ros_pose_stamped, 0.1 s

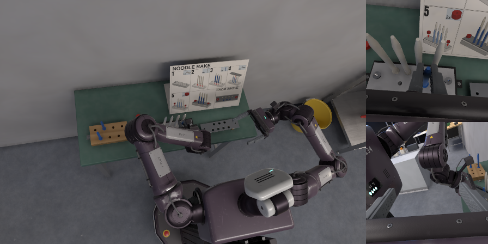R 342 -109 357, -27 95 -18, 94 22 -25, 110. L 476 98 135, 73 4 -68, 5 -100 -1, 11. Base. Camera 86 350 1334, 31 -20 -93, -16 -97 16
right_pose: {position: {x: 0.3423, y: -0.1086, z: 0.3572}, orientation: {x: -0.536, y: -0.549, z: -0.317, w: 0.557}}
right_gripper: {position: 0.1100}
left_pose: {position: {x: 0.4756, y: 0.0982, z: 0.1352}, orientation: {x: -0.915, y: -0.021, z: -0.402, w: 0.013}}
left_gripper: {position: 0.0109}
base: {forward: 0.0000, left: 0.0000, turn_left: 0.000}

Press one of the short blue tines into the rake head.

right_pose: {position: {x: 0.3422, y: -0.1088, z: 0.3573}, orientation: {x: -0.536, y: -0.549, z: -0.317, w: 0.557}}
left_pose: {position: {x: 0.4752, y: 0.0976, z: 0.1295}, orientation: {x: -0.916, y: -0.021, z: -0.402, w: 0.013}}
left_gripper: {position: 0.0000}
